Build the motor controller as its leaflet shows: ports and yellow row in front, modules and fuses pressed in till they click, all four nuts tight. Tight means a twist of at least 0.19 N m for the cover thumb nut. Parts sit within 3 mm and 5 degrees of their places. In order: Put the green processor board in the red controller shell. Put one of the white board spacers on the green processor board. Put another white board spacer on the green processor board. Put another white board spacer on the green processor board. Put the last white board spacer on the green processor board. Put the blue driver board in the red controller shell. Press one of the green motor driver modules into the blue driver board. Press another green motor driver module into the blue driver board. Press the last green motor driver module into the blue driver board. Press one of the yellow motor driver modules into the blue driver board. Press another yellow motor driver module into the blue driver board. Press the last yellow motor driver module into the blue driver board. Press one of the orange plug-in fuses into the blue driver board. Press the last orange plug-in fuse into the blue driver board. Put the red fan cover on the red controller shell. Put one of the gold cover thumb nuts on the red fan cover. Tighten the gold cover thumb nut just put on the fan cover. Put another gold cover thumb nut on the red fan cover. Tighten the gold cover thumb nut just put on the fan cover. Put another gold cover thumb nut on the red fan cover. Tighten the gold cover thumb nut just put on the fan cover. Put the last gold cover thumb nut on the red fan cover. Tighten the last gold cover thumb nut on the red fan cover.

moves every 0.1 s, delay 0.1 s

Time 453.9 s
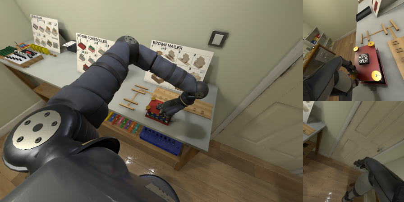C551 R634571226500600500562500578096t515488623i521606624m504606625r487607622l472604602e604582156 L520631340503600500600497502016t516469624i524439625m506437625r490457556l478458551e476550355 E538550

Lt499474489
L501498498500499500500t499487496i499506498m500507497
L501499498500498500500t500501500i500499500m500500501
L501499498500496500500t500502500i500498500m500499500
L500499498500491500500t500503500i500497500m500498500
L500499499500473500500t500503500i500497500m500497499e494503502
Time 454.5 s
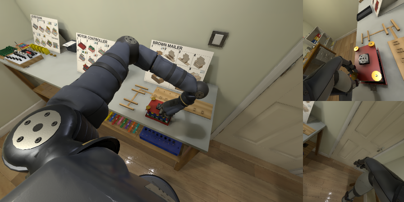C551 R634571226500600500562500578096t515488623i521606624m504606625r487607622l472604602e604582156 L520631340503600500600497504019t516470624i524437625m506435626r490457556l478458551e477551355 E538550

L500500500499456500500t499505500i500495500m500495499r500502502l500501502
L500500501499447500500i499495500m500497500r500501504l501502503
L499500501500445500500r500502507l501502506e472507504
L499500501500445500500i500499500l500501503
L500500500500446499500r500500504e462502503
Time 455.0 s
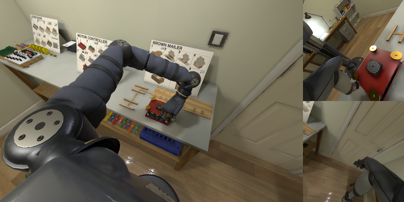C551 R634572226500600500562500578096t515488623i521606624m504606625r487607622l472604602e604583156 L520632340502600502570497572030t515476624i524430625m507431625r490458560l479460554e468555356 E538550

L499500500500446499500i500501500r500500502l500500502
L500499500500446500500t500500501r500500502e454500499
L500499500499446500500r500500502
L499500500500446499500r500500502l500500502e454494494
L498500500500445499500r500501501
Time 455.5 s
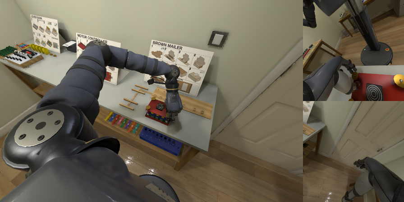C551 R634571226500600500562500578096t515488623i521606624m504606625r487607622l472604602e604582156 L520631340498600503477497597030t515476624i524431625m507431625r490459565l478460558e447555356 E538550

L499499500500447499500r500501501
Re500500501 L500499499500455499500l501501501e472486492
L500499499501464499500
L500500499501468500500e490484496
L500500499500470500500e495485497
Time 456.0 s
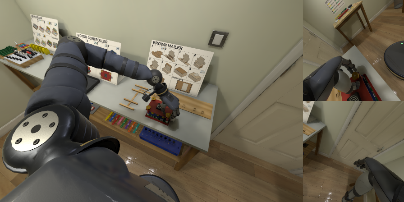C551 R634571226500600500562500578096t515488623i521606624m504606625r487607622l472604602e605583156 L520631340497600501411497545030t515476625i524431625m507431625r490460566l479461560e430549353 E538550

L500499499499472499500
L500499499499473500500
L499500499500473500500
L499501500501471500500
L500500500500465500500
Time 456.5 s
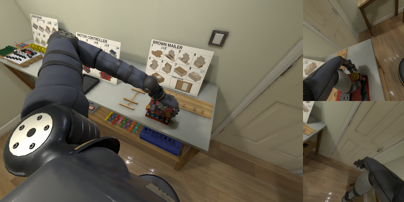C551 R634570226500600500562500578096t515488623i521606624m504606625r487607622l472604602e605582156 L520630340497600499400497495030t515476625i524431625m507431625r490460566l479461560e426546351 E538550

L501499500500460500500
L501499501501455500500e521515507
L501500500501450500500
L502500500500446500500e546516512
L501501500500445500500
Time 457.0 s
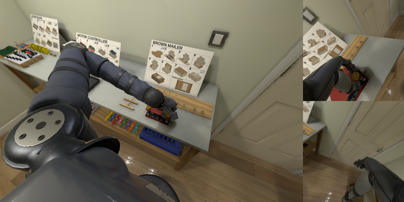C551 R634571226500600500562500578096t515488623i521606624m504606625r487607622l472604602e605582156 L520631340498600498431497428030t515476625i524431625m507431625r490460566l479461560e433556353 E538550

L500501500500445501500e555518506
L500501499500446501500
L500500499500461502500
L500500499500483502500
hold
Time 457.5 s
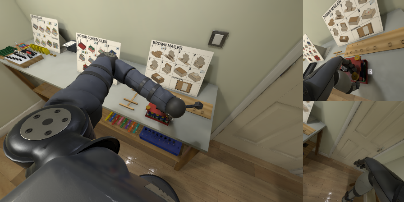C551 R634571226500600500562500578096t515488623i521606624m504606625r487607622l472604602e604583156 L520631340501600497515497401030t515476625i524431625m507431625r490460566l479461560e456566356 E538550

hold
L499501500t500497500i500501500m500502500
Lt500494500i500505500m500505500
L500500500500502500500t500494500
L500500500500503500500t500494500i500505500m500505500
